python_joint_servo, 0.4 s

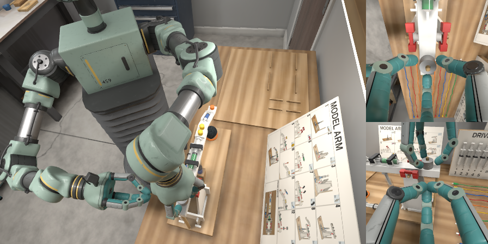R joints 60 33 -51 102 -106 45 -89, 588 15 243, 38 90 -22, 76 -44 -49, 0, tips 0 -8 146, 6 4 147, -7 4 147. L joints 107 11 -96 51 -120 123 85, 626 104 253, 2 3 -100, 4 100 3, 36, tips 0 26 146, 22 -13 146, -22 -13 146. Torso joints 361. Base. Camera 806 132 799, -59 6 -81, 29 95 -13
right.servo_j([1.052, 0.574, -0.894, 1.784, -1.845, 0.785, -1.545])
right.gripper.move(0.000)
right.move_thumb(0.000, -0.008, 0.146)
right.move_index(0.006, 0.004, 0.147)
right.move_middle(-0.007, 0.004, 0.147)
left.servo_j([1.874, 0.187, -1.667, 0.890, -2.090, 2.140, 1.489])
left.gripper.move(0.036)
left.move_thumb(0.000, 0.026, 0.146)
left.move_index(0.022, -0.013, 0.146)
left.move_middle(-0.022, -0.013, 0.146)
torso.move(0.361)
base.move(0.000, 0.000, 0.000)

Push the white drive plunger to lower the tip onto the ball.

right.move_thumb(0.000, -0.003, 0.144)
right.move_index(0.002, 0.002, 0.144)
right.move_middle(-0.002, 0.000, 0.144)
left.servo_j([1.893, 0.176, -1.676, 0.867, -2.084, 2.158, 1.465])
left.gripper.move(0.037)
